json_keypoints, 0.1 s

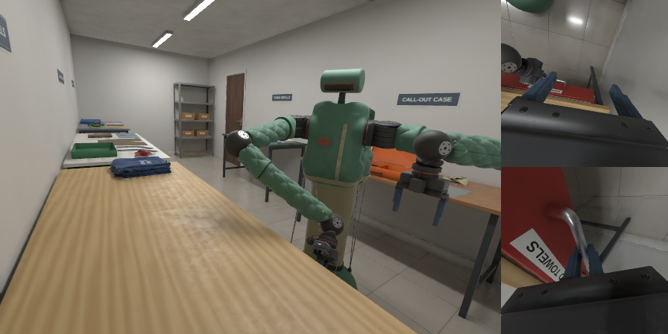R 712 106 696, 69 -2 -72, -67 35 -65, 14. L 645 346 986, 0 -1 -100, 47 88 0, 100. Base. Camera 1466 208 1264, -86 -45 -24, -48 88 6
{"right": {"points": [629.1, 108.0, 782.8, 723.6, 100.0, 707.4, 700.9, 111.9, 685.3]}, "left": {"points": [644.2, 347.1, 1106.1, 672.8, 399.2, 985.9, 616.6, 293.7, 986.2]}, "base": [0.0, 0.0, 0.000]}

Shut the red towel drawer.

{"right": {"points": [640.9, 103.2, 782.1, 732.6, 96.4, 704.3, 719.4, 103.5, 690.8]}, "left": {"points": [644.1, 347.0, 1106.0, 672.8, 399.2, 985.9, 616.6, 293.7, 986.1]}, "base": [-0.1, 0.1, 0.000]}
